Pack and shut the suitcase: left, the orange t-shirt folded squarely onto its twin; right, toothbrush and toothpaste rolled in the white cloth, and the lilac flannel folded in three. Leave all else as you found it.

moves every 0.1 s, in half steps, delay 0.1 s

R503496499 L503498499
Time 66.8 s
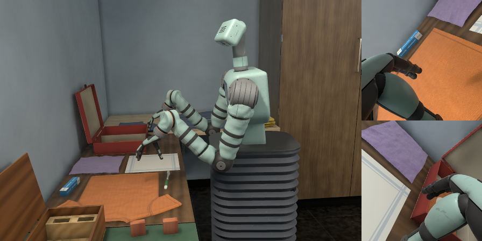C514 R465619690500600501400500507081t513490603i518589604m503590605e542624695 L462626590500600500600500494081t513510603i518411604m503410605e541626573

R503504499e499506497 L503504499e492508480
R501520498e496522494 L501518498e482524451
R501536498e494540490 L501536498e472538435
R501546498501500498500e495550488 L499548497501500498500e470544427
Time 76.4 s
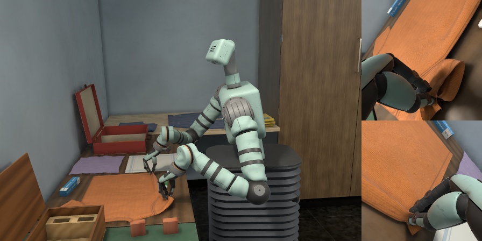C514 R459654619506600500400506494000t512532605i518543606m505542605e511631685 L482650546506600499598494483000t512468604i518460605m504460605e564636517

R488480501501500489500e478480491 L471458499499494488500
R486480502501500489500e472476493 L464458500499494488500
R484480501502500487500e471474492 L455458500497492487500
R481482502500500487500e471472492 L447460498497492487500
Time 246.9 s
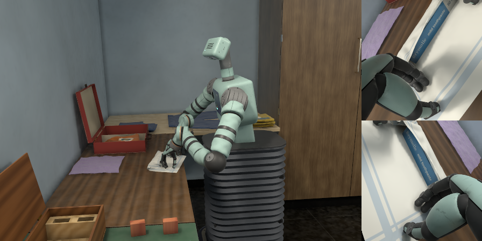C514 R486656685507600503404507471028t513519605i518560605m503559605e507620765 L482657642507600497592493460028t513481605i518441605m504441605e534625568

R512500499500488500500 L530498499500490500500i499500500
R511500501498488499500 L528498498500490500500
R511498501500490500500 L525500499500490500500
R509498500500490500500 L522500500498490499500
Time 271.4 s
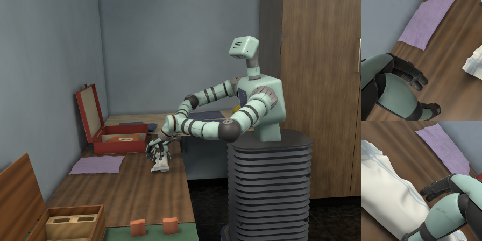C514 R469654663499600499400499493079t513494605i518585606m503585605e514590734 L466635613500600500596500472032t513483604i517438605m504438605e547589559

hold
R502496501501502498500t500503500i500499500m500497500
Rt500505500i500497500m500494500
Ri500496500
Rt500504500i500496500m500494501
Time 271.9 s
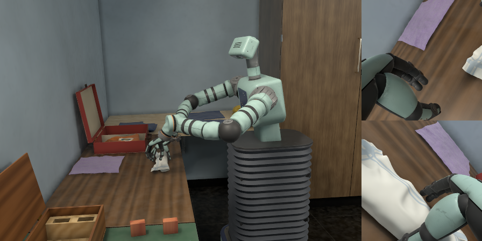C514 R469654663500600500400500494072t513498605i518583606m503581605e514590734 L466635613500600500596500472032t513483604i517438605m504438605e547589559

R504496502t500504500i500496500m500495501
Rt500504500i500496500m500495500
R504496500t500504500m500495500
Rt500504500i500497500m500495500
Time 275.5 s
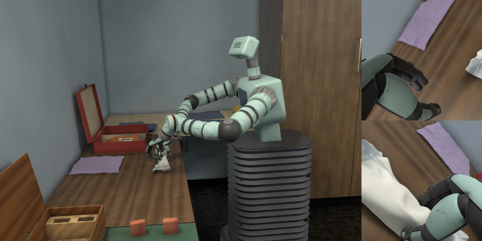C514 R471654662500600500400500494029t512512605i518553606m503554606e514590734 L467635613500600500596500472032t513483604i517438605m504438605e547589560

R502494501
R502490501
R504488502
R503486504
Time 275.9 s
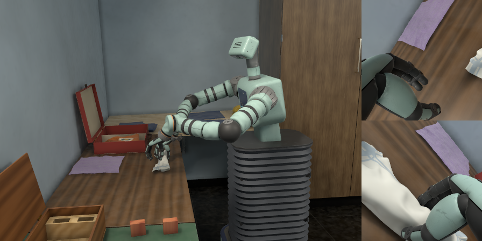C514 R471653663500600500400500494029t513512605i518553606m503554606e514590735 L466635613500600500596500472032t513483604i517438605m504438605e547589559

R501482503
R502478501500498500500
R502478501
R502478501
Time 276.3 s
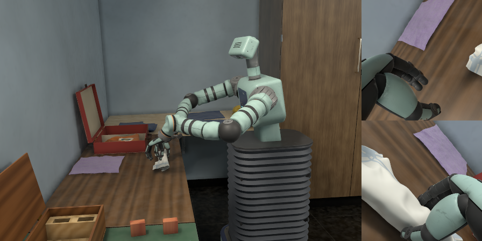C514 R471650663500600500400500493029t513512605i518553606m503554606e514588735 L466635613500600500596500472032t513483604i517438605m504438605e547589559

R504482502
R504490502
hold
hold
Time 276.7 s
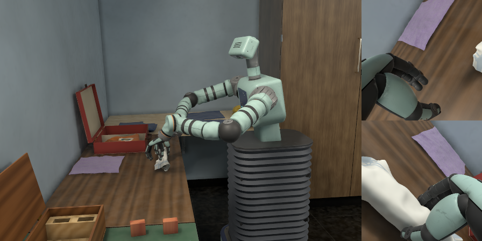C514 R471648663500600500400500493029t513512605i518553606m503554606e513587736 L466635613500600500596500472032t513483604i517438605m504438605e547589559

hold
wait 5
R501486503497502501500
R501476503493502501500
R502470505488502501500
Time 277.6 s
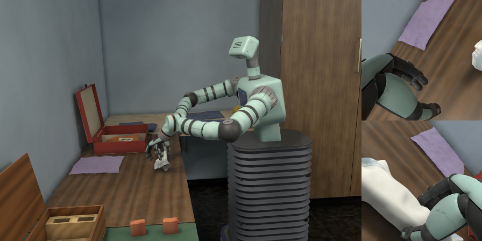C514 R471646663500600499400500494029t513512605i518553606m503554606e513586736 L466635613500600500596500472032t513483604i517438605m504438605e547589559

R503466508487504500500e497484523
R501462512485504499500
R498458513483506498500
R499454520488512501500
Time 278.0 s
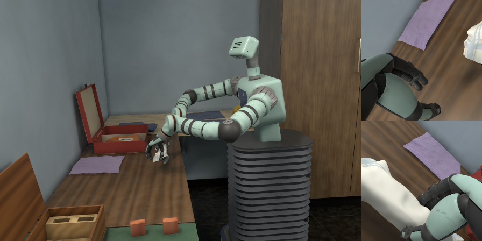C514 R470638664500599486400500498029t513512605i518553606m503554606e513583743 L466635613500600500596500472032t513483604i517438605m504438605e547590559

R498450530495518502500
R496448543497522501500
R495450554498524499500
R496458561496526498500
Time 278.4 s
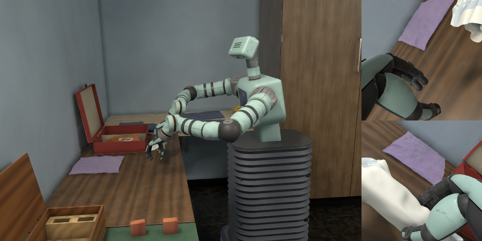C514 R469627673497598483401499514029t513512605i518553606m503554606e513577750 L466635613500600500596500472032t513483604i517438605m504438605e547590559

R495466563497526501500
R494476560500526500500
R496484556500524500500
R498488553500524500500 L502496501
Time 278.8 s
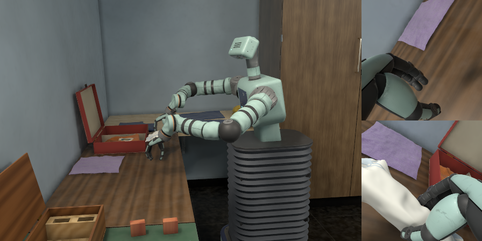C514 R468622686493598482406499533029t513512605i518553606m503554606e515573758 L466635613500600500596500472032t513483604i517438605m504438605e547590559

R496490552501524498500
R496492547501522498500
R498492544502518501500
R498494539502516501500
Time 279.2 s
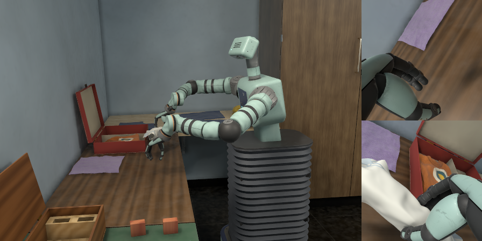C514 R466621697490598483412500548029t513512605i518553606m503554606e517571763 L466635613500600500596500472032t513483604i517438605m504438605e547590559

R498496535500516500500
R500496527500512500500
R501496521500508500500
R501496512500506500500
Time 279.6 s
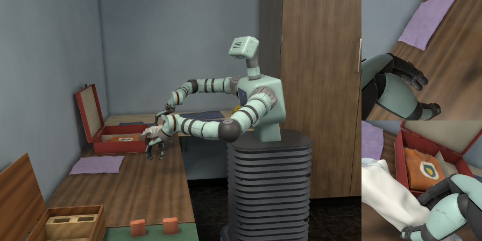C514 R466621702489598484417500555029t513512605i518553606m503554606e518570766 L466635613500600500596500472032t513483604i517438605m504438605e547590559

hold
hold
hold
hold
R500494513500502500500
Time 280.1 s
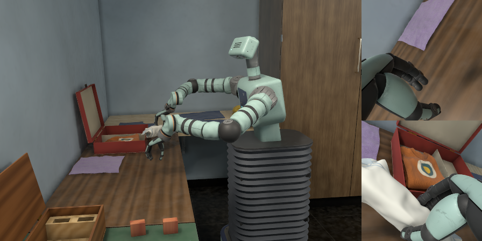C514 R466621703489598484418500557029t513512605i518553606m503554606e518569766 L466635613500600500596500472032t513483604i517438605m504438605e547590559

R500492527501506498500
R498490539504510497500
R496490547504512497500
R495490558504514497500
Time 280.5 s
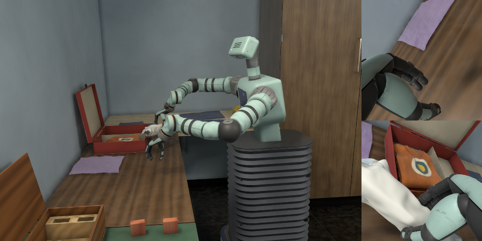C514 R465620710489599487421500561029t513512605i518553606m503554606e520568770 L466635613500600500596500472032t513483604i517438605m504438605e547589559

R494490564504516497500
R493490572504518497500
R493490577504520496500
R492492579504522496500
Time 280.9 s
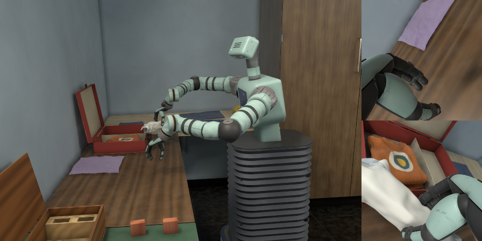C514 R463619725490599490430500571029t513512605i518553606m503554606e525565777 L466635613500600500596500472032t513483604i517438605m504438605e547590559

R491496580504524497500
R491496580505524498500
R491496576505524498500
R491496572504524500500
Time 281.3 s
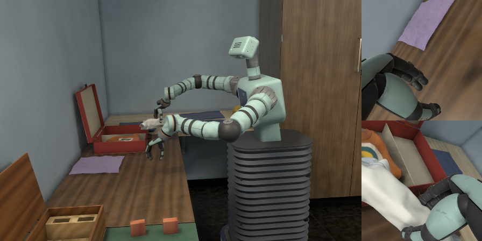C514 R460618743491600495444499583029t513512605i518553606m503554606e528564781 L466635613500600500596500472032t513483604i517438605m504438605e547590559

R491496567504522500500
R493496559504518497500
R495496549503516499500
R495496540503512499500
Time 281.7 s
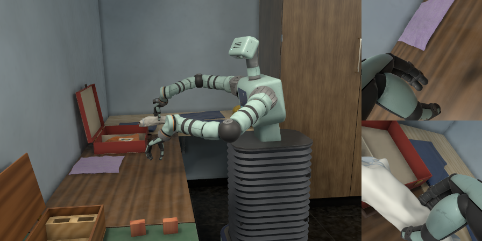C514 R458618757492600499457498590029t513512605i518553606m503554606e530563784 L466635613500600500596500472032t513483604i517438605m504438605e547590559

R498496530503510499500
R501496516
hold
hold
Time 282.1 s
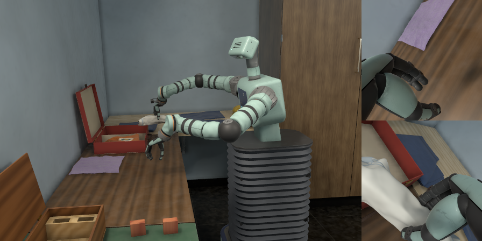C514 R458618763493600500463497593029t513512605i518553606m503554606e531563784 L466635613500600500596500472032t513483604i517438605m504438605e547590559

hold
hold
hold
R502496496
hold
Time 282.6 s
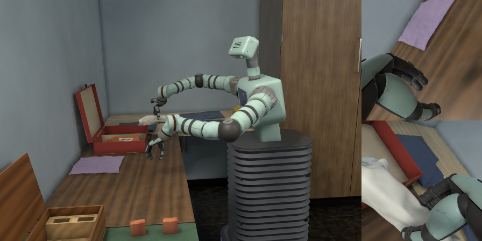C514 R457618762493600501463497593029t513512605i518553606m503554606e531563784 L466635613500600500596500472032t513483604i517438605m504438605e547590559

hold
hold
hold
B504499500
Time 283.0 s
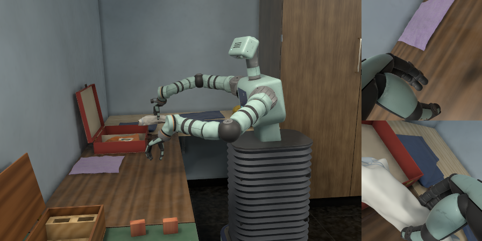C514 R457618762493600501463497593029t513512605i518553606m503554606e530563784 L466635613500600500596500472032t513483604i517438605m504438605e547590559

B513495500
B525491501
B537487501
B546483501
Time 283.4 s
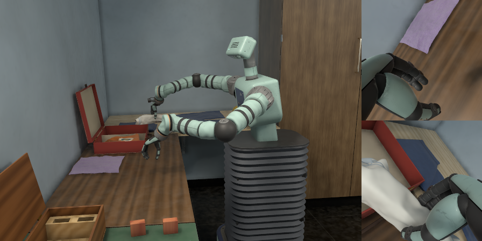C514 R448618765492600501463496593029t513512605i518553606m503554606e519564786 L457634615499600501596501472032t513483604i517438605m504438605e536590563

B552481502
B554481502
B552482501
B547483501
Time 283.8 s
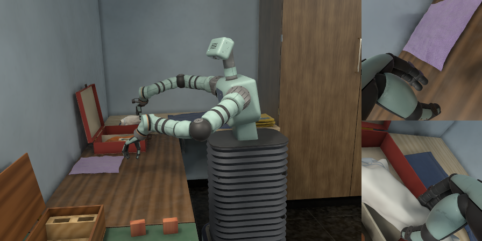C514 R425619771493600500462497592029t513512605i518553606m503554606e501564792 L435635622500600500596500472032t513483604i517438605m504438605e519590568

B540486501
B529489501
B517494500
hold
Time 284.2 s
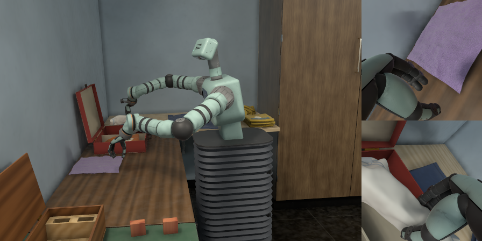C514 R408619776493600500462497592029t513512605i518553606m503554606e482563798 L418635626500600500596500473032t513483604i517438605m504438605e500589573

hold
hold
hold
hold
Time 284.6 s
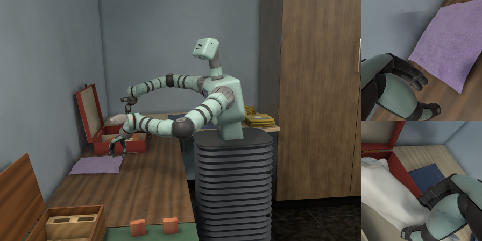C514 R410618775492600501462496592029t513512605i518553606m503554606e482563798 L420634626499600500596501473032t513483604i517438605m504438605e500589573

hold
L502496501
hold
hold
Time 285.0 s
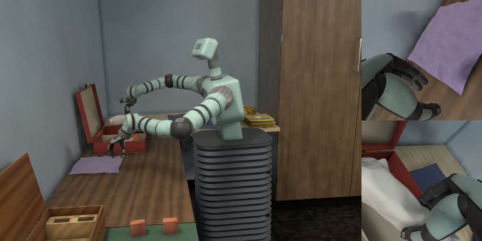C514 R408619775493600500462497592029t513512605i518553606m503554606e481563797 L419635626500600500596500473032t513483604i517438605m504438605e500590573

hold
hold
R498498504500504500500
R496496507501506498500
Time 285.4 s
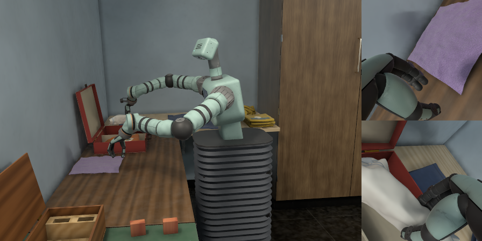C514 R408619775493600501463497593029t513512605i518553606m503554606e481564797 L419635626500600500596500473032t513483604i517438605m504438605e500589573

R495496511503508499500
R494500513503512499500
R493504514503516499500
R489506517503516499500
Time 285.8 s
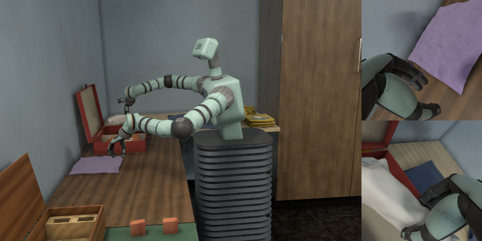C514 R407619778494600503470496595029t513512605i518553606m503554606e480564795 L419635626500600500596500473032t513483604i517438605m504438605e500589573

R489508517504518497500
R490510520504520497500
R489514517504518497500
R489520517505516498500
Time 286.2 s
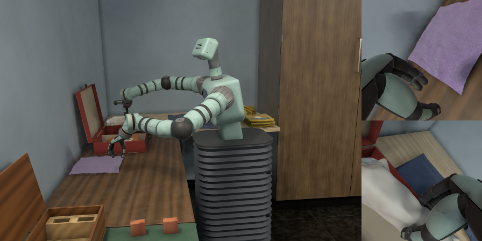C514 R404622782497600506484494598029t513512605i518553606m503554606e476566791 L419635626500600500596500473032t513483604i517438605m504438605e500589573

R492532516505512498500
R493542514504508500500
R494546513504506500500
R498542513504504500500
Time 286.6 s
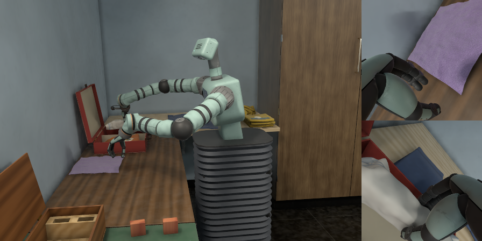C514 R401631786499600509492491599029t513512605i518553606m503554606e473571786 L419635626500600500596500473032t513483604i517438605m504438605e500589573

R501536512506502501500
R501528512
R503522508504500502500
R504514506
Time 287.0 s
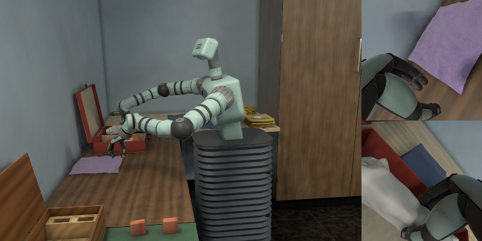C514 R401639789499599513494487599029t513512605i518553606m503554606e472577783 L419635626500600500596500473032t513483604i517438605m504438605e500589573

R504504504502500501500
R504498502
hold
hold
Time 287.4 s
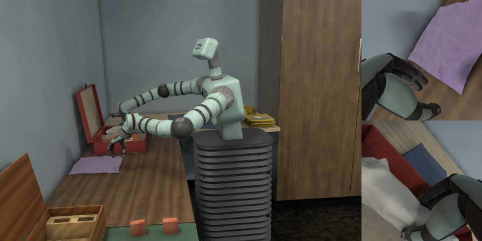C514 R401641789499599514494486599029t513512605i518553606m503554606e472578782 L419635626500600500596500473032t513483604i517438605m504438605e500589573

hold
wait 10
R504502500
R504508502
R503512504501500498500
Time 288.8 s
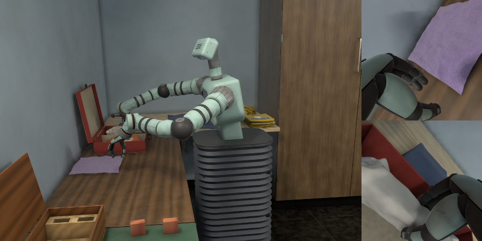C514 R401641789499599514494486599029t513512605i518553606m503554606e472578782 L419635626500600500596500473032t513483604i517438605m504438605e500589573

R502516505503500499500
R502518510
R503518513502500501500
R504518513502500501500
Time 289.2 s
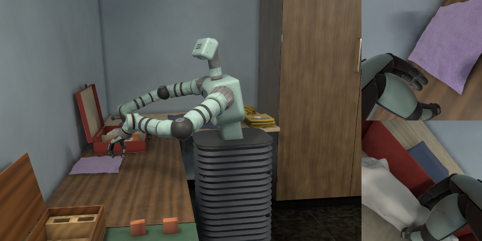C514 R401646791499599515494485599029t513512605i518553606m503554606e472581781 L419635626500600500596500473032t513483604i517438605m504438605e500589573

R503516517502500501500
R503512517502500501500
R503512517502500501500
R502512514502500501500
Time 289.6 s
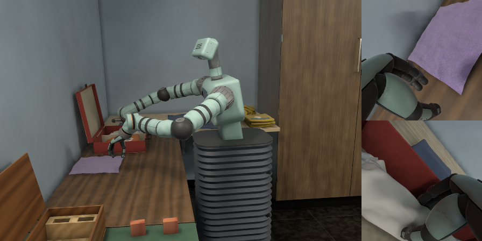C514 R400650794499599516494484598029t513512605i518553606m503554606e472584780 L419635626500600500596500473032t513483604i517438605m504438605e500589573

R502510510
R504504506
hold
hold
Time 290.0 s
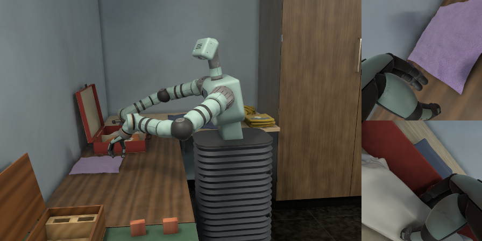C514 R400652797499599517494483598030t513511605i518553606m503553606e472585779 L419635626500600500596500473032t513483604i517438605m504438605e500590573

hold
hold
hold
hold
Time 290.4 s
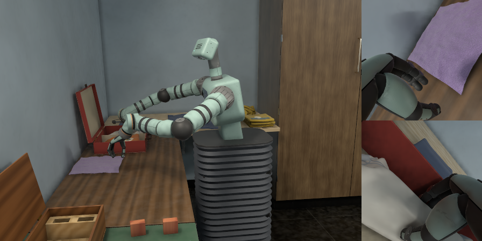C514 R400652797499599517494483598029t513511605i518553606m503553606e472585779 L419635626500600500596500473032t513483604i517438605m504438605e500589573

hold
hold
R503500499t501513499
R503502499t500508499i500500499m500503500
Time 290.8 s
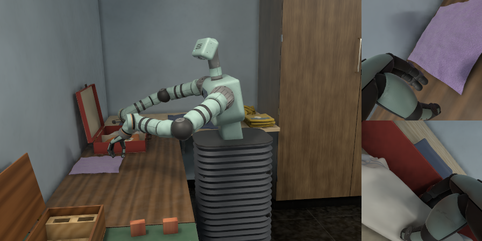C514 R400652797499599517494483598029t513511605i518553606m503553606e472585779 L419635626500600500596500473032t513483604i517438605m504438605e500589573

Rt500501500i500511500m500512500
R503498499t500497500i500517500m501517500
R504498497502500501500t500494500i500516499
Rt500495500i500509499
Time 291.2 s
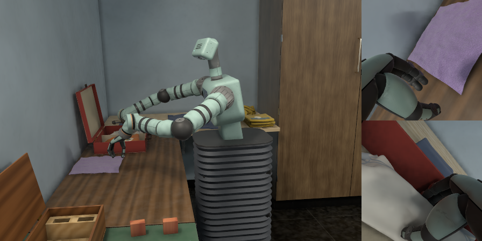C514 R400653796499598518494482598045t512510605i518568606m504568606e472586779 L419635626500600500596500473032t513483604i517438605m504438605e500589573

R504496497
R504494497
hold
R504492500
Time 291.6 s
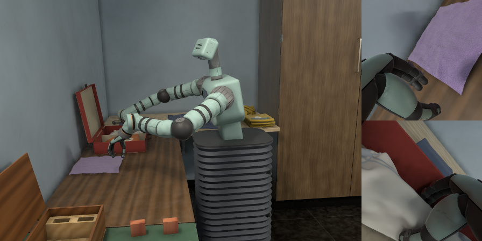C514 R400653796499598518494482598051t512508605i518571605m504571606e472586779 L419635626500600500596500473032t513483604i517438605m504438605e500589573

R504486500
R504480500
R503476499
R503472499
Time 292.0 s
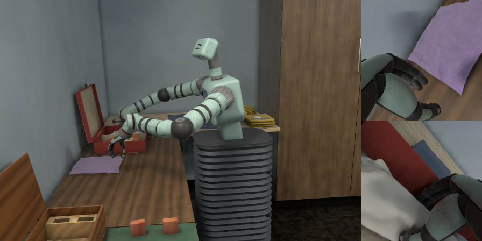C514 R400650796499598518494482598051t512507605i518571605m504571606e472584780 L419635626500600500596500473032t513483604i517438605m504438605e500589573

R504464500
R504460497498500499500
R505454494496498500500
R507448490492496498500e505466516
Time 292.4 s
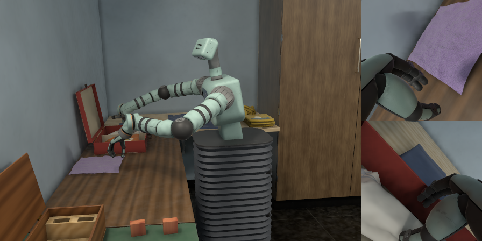C514 R401642795499599516493484598051t512507605i518571605m504571606e473579784 L419635626500600500596500473032t513483604i517438605m504438605e500589573

R512444486489492499500
R515444479487488498500
R518448473486484497500
R522452471486484497500
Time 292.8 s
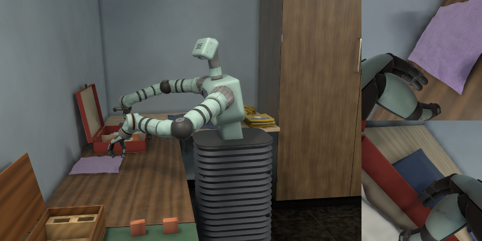C514 R403631791499600509486491599051t512507605i518571605m504571606e475572789 L419635626500600500596500473032t513483604i517438605m504438605e500589573

R521462472488484496500
R517472475490486497500
R510484485
R504492496
